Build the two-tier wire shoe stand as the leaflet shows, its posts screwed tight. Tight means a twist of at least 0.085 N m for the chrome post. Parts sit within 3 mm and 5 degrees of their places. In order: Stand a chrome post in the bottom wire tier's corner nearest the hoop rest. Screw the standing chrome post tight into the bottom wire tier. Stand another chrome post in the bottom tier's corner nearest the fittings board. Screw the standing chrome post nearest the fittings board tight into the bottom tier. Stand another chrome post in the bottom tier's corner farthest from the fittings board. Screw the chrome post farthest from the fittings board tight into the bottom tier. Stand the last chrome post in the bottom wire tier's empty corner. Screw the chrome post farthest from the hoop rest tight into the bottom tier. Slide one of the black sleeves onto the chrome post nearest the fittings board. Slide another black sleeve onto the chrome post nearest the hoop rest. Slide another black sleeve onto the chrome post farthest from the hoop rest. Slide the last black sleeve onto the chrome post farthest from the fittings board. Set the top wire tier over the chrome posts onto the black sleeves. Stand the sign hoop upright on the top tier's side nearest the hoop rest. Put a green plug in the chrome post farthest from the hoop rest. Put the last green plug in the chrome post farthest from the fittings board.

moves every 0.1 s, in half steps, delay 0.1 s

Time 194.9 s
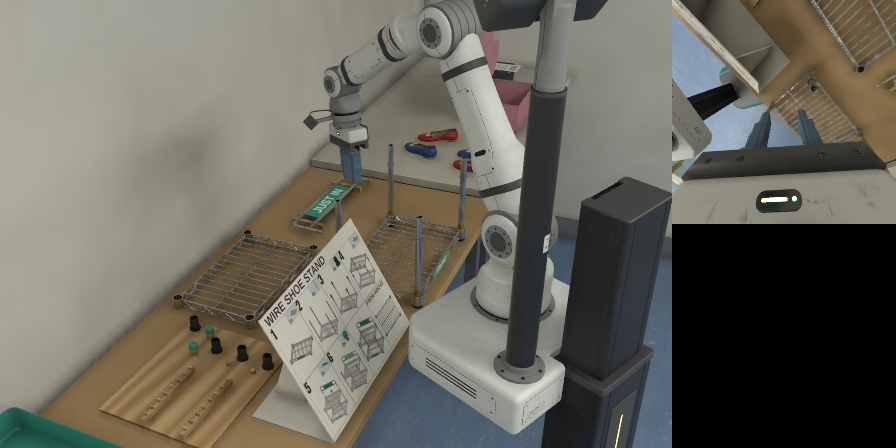C531 R500717666507598484456518588038e546611612

R459510452489458501500
R455522451488454499500
R459528446486452498500
R461534446484452498500
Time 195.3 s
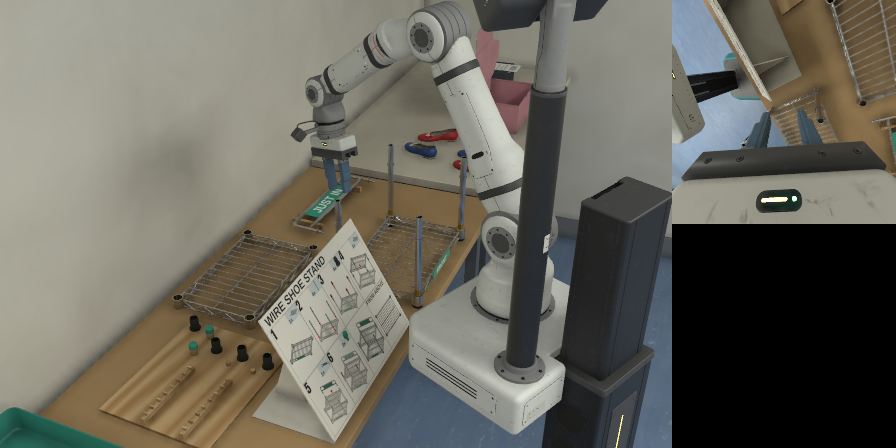C531 R492720656512597480433523570038e540613611

R461542450482454497500
R461546452480454499500
R461546450480454499500
R461546450480454499500
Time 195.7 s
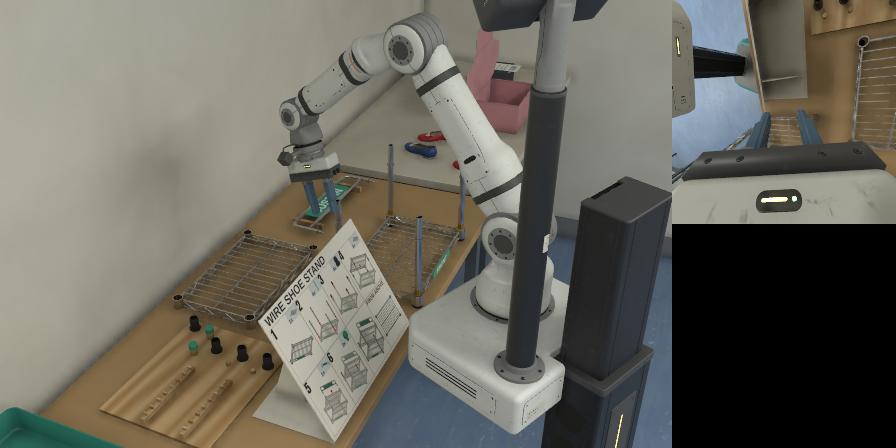C531 R483728645522594474414532539038e530619612

R461548450480454499500
R460550450479454501500
R460550450479454501500
R460548450479456503500
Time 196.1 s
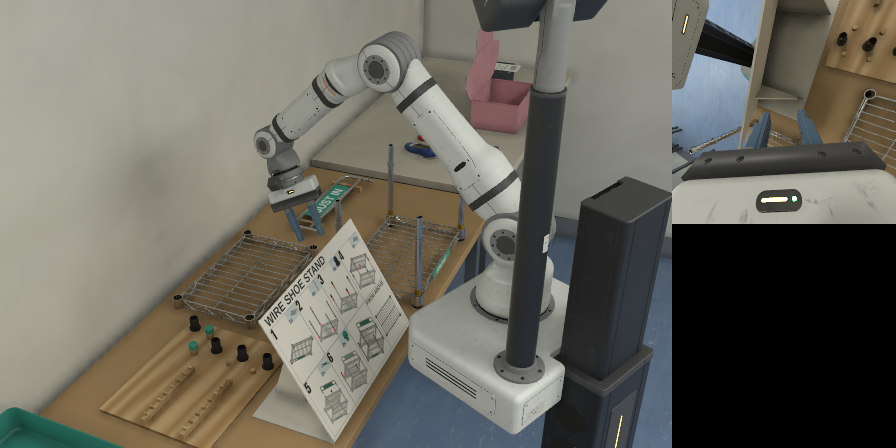C531 R475738634533589469407535503038e517628612

R460548450479456503500
R460550450479456503500
R458552449478454505500
R456552449478456505500
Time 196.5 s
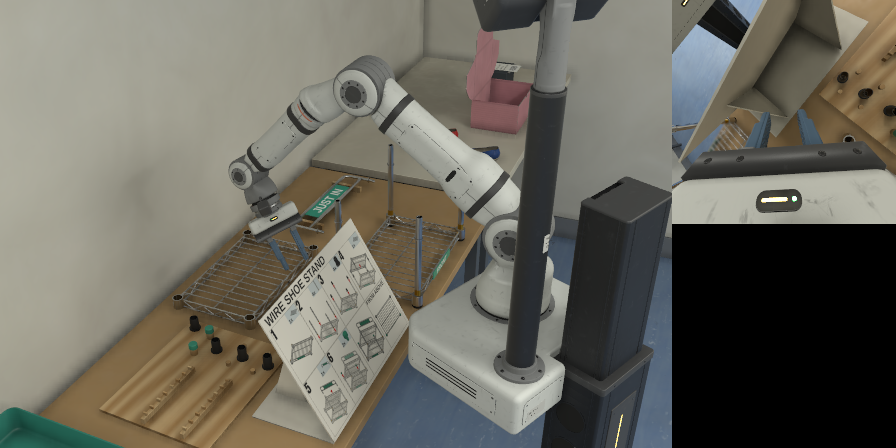C531 R466749624542585468411532467038e505639610

R456552449478456505500
R456552447478456506500
R456552447477456508500
R456552449475456508500
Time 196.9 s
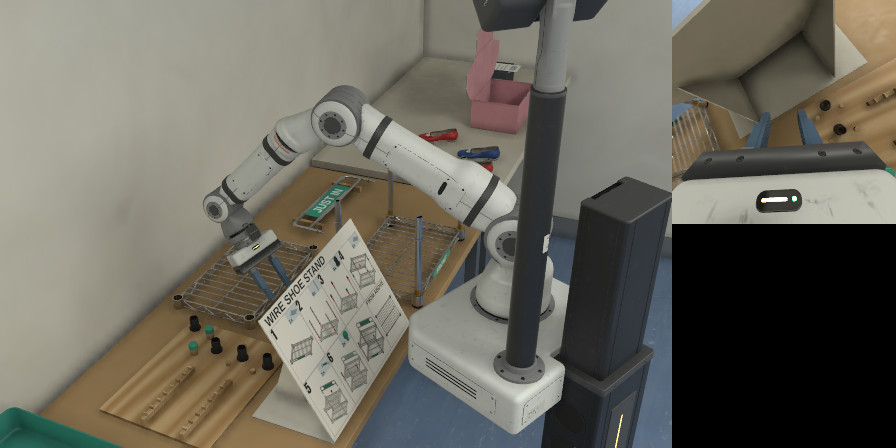C531 R457760612550581470427521435038e494651605

R455554451478458506500
R462562457480464507500
R469568463484472506500
R483562479490482506500
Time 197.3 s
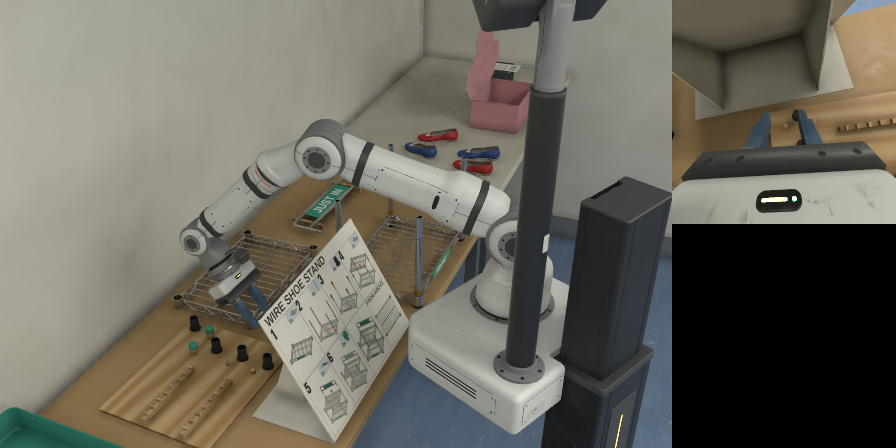C531 R448772602555579473450505414038e486666599

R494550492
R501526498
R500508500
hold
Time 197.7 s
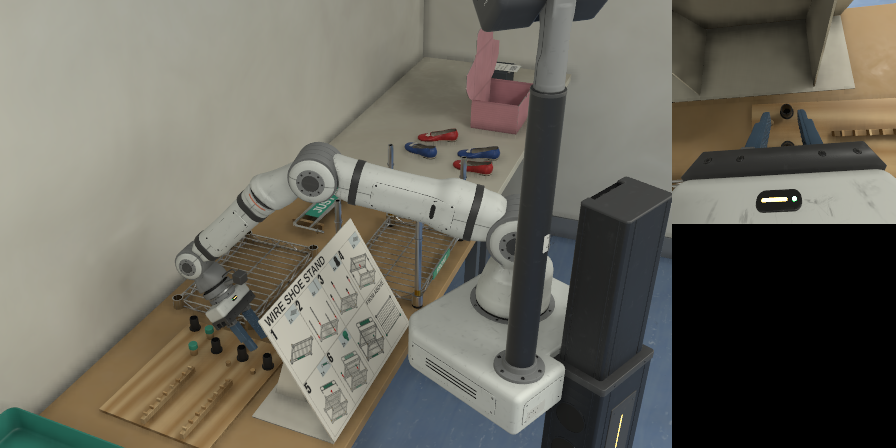C531 R446783599555579473457500410038e483676597

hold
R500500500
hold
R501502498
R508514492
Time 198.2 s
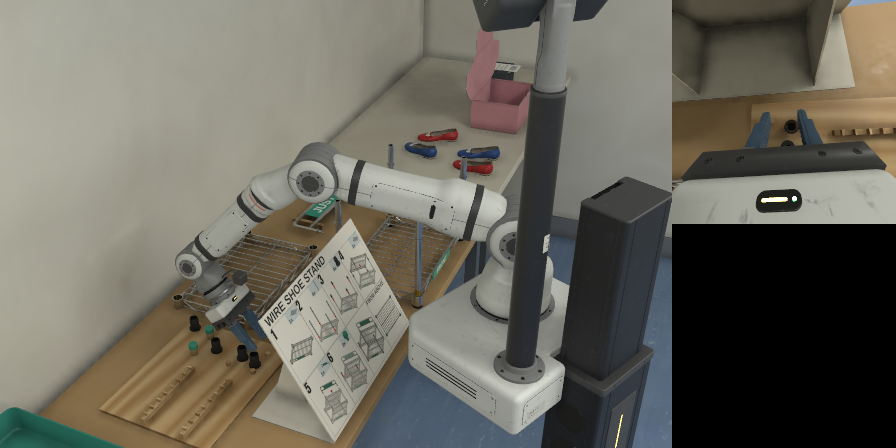C531 R446783599555579473457500410038e483676597

R518528486
R518536486501500498500
R513536491
R510534494
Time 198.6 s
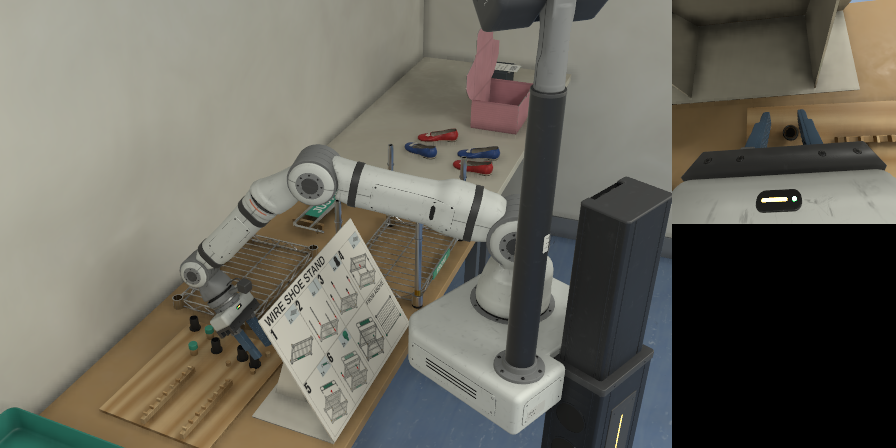C531 R449788597555579474457500410038e482677596

R507528496
R505516497
hold
hold
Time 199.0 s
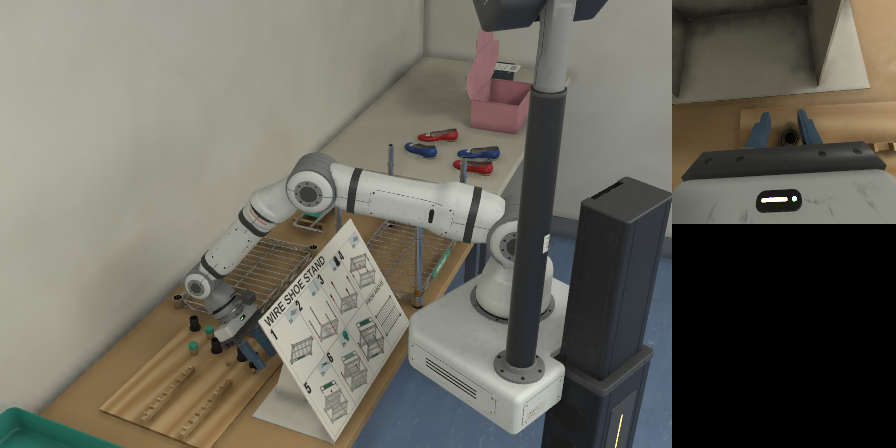C531 R450794596556579474457501410038e481681596

hold
R500476500
R498450501
R483432510
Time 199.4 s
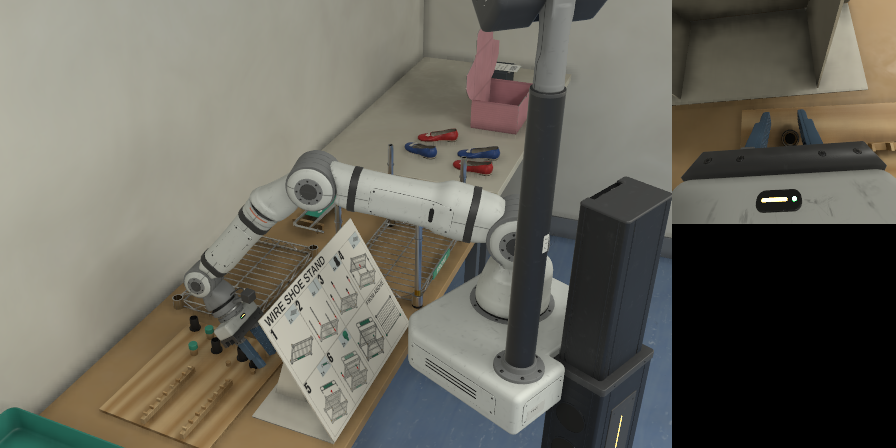C531 R450791596555579474456500410038e482679596

R466432518498500499500
R448440525
R443450528
R451464522
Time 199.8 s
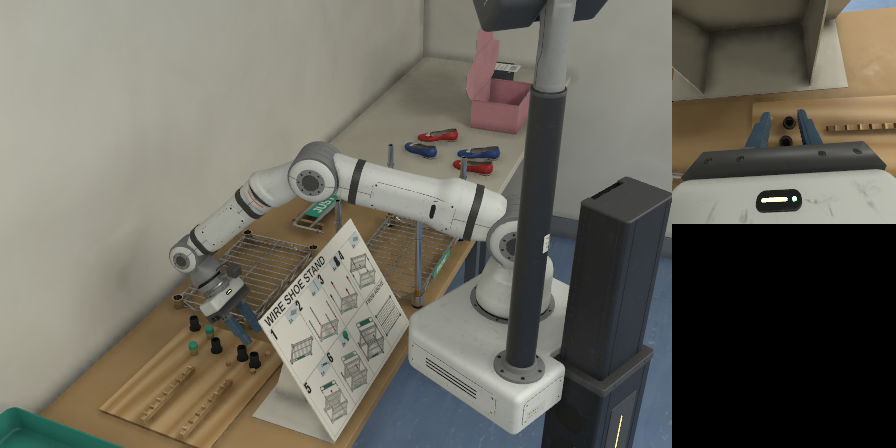C531 R442777600555579473456500410038e483675597

R465476515
R483488508
hold
hold
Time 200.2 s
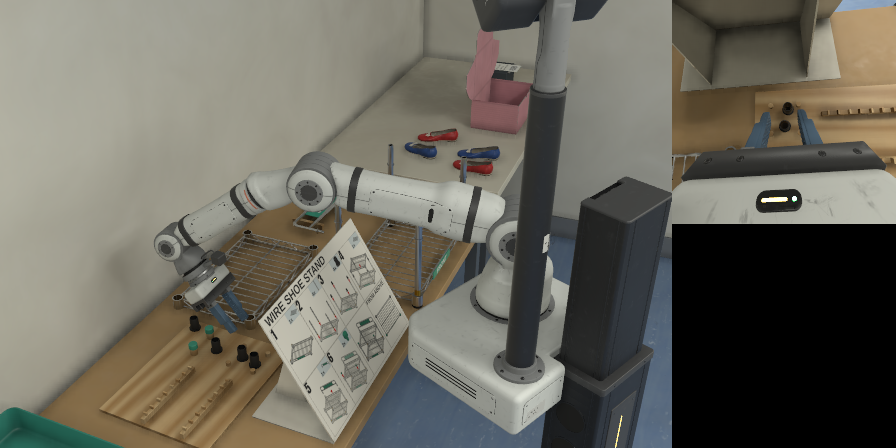C531 R435773603556579473457500410038e482681598

hold
R500500500
hold
R502504499
R510522492
R519542484
R524554480
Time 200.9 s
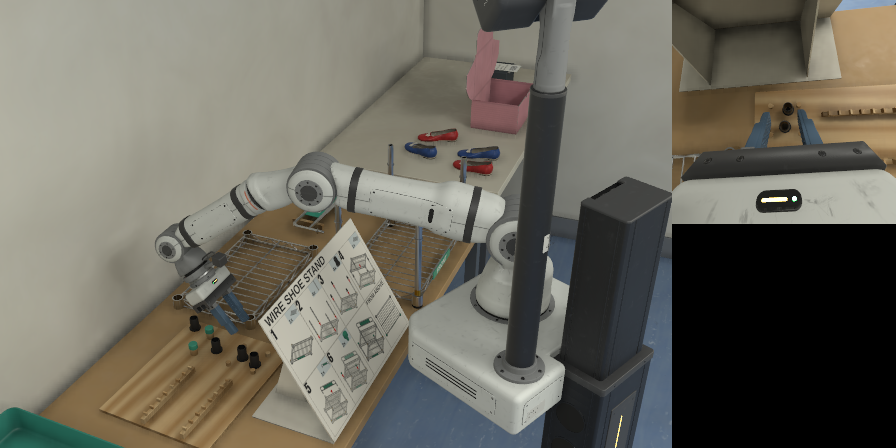C531 R436775603556579473457500410038e482681598

R524558480
R521554483
R518550488502502501500
R512544493
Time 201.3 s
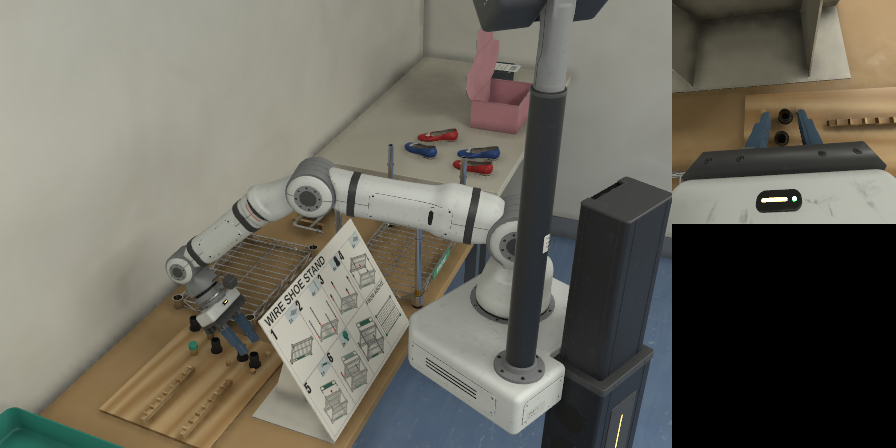C531 R441786599556578473457500410038e481684597

R510536494
R505520497499500502500
hold
hold
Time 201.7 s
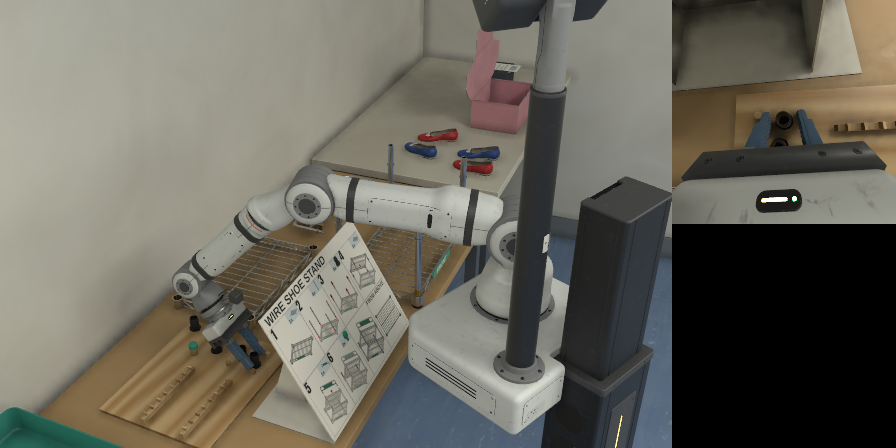C531 R443794597555579473456500410038e480687596

hold
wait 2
R500500500500500500478
hold
hold
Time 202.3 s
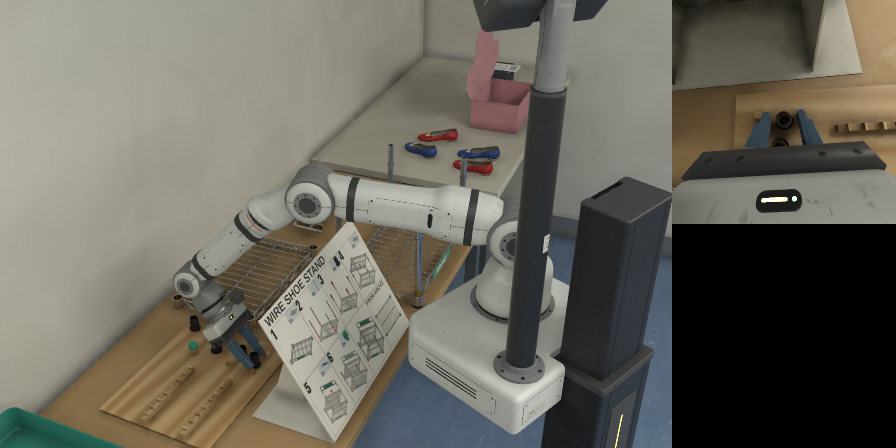C531 R443794597555579473456500410038e481687596

hold
hold
hold
R500498500500500500495
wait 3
R500474500
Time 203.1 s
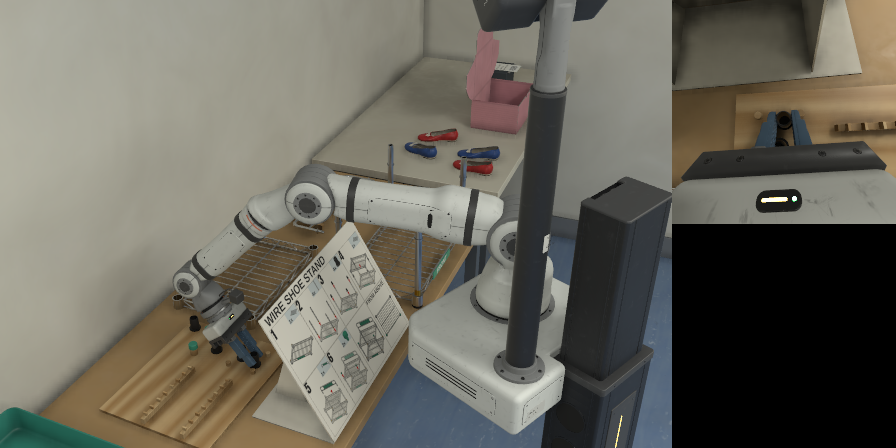C531 R443794597555579473456500410020e481687596

R502446501
R509424506500508500500
R515420514500518500500
R523424529499534502500
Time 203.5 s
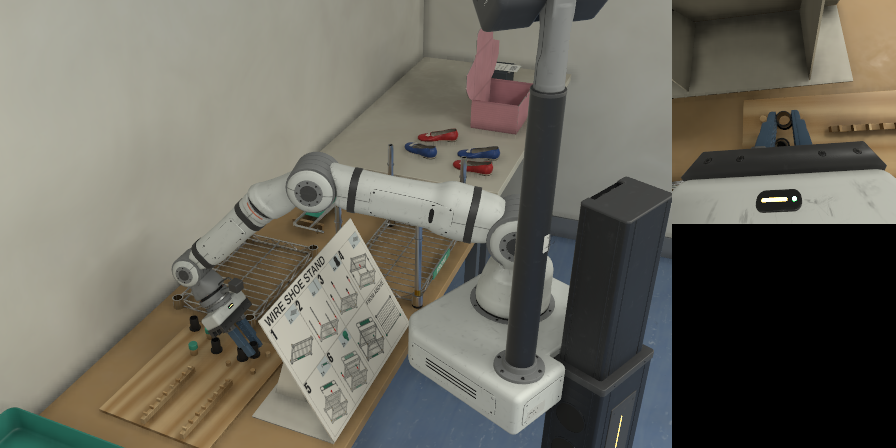C531 R444785598554579472454500411020e482678597

R531432537499546502500
R537438541501552502500
R535442540501552502500
R532444542501552502500
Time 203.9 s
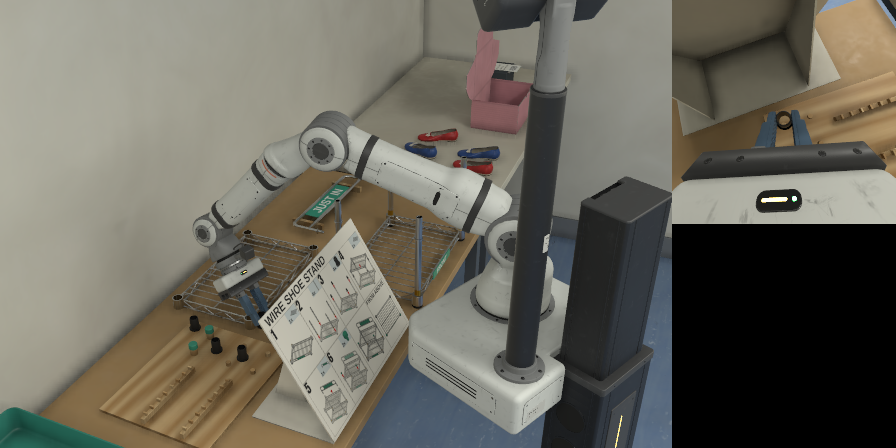C531 R450770605542580457429499429020e490660605

R532446544502554501500
R532446542502554501500
R532446542501552502500
R532446544501552502500
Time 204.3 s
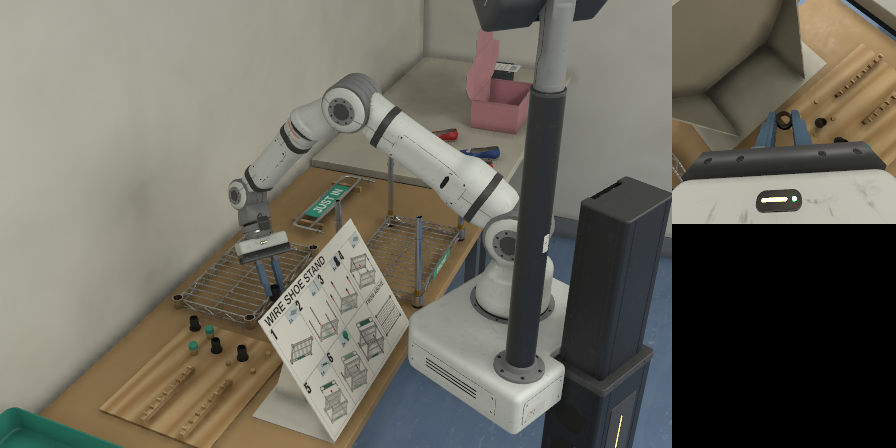C531 R456758614521581446407499462020e503645614

R529446545501552502500
R530448543504552501500
R530448543504552501500
R529448545503552503500
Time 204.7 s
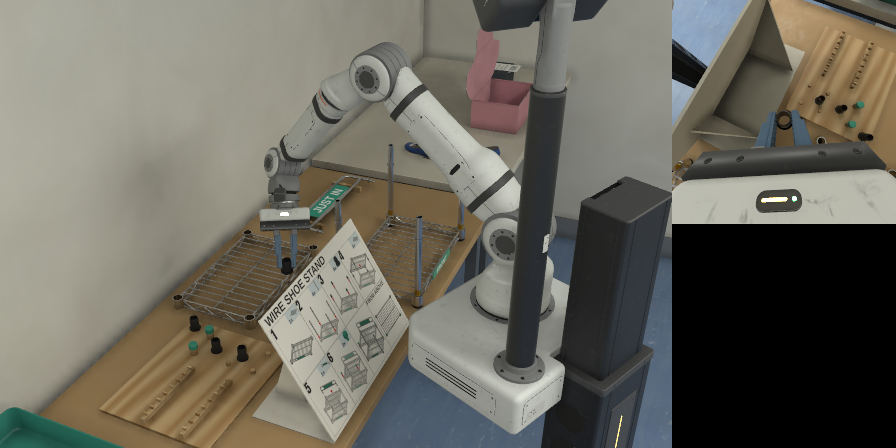C531 R463747624498582443400498500020e517632618

R529446547501552504500
R529446547501552504500
R531448548503552503500
R533450548503552503500
